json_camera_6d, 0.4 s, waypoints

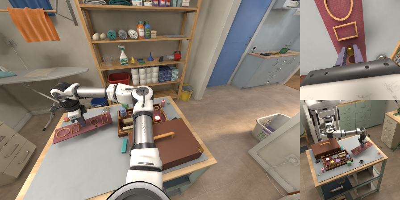R -391 134 588, -1 78 63, -48 -55 68, 22. Base. Camera 568, 0 -78 -62
{"arm": {"position": [-0.391, 0.134, 0.588], "rotation": [-0.877, 0.297, -0.378, -0.481, -0.550, 0.683], "gripper": 0.022}, "base": [0.000, 0.000, 0.000]}

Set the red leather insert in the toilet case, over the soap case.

{"arm": {"position": [-0.305, 0.082, 0.565], "rotation": [-0.908, 0.257, -0.332, -0.420, -0.568, 0.708], "gripper": 0.021}, "base": [0.000, 0.000, 0.000]}
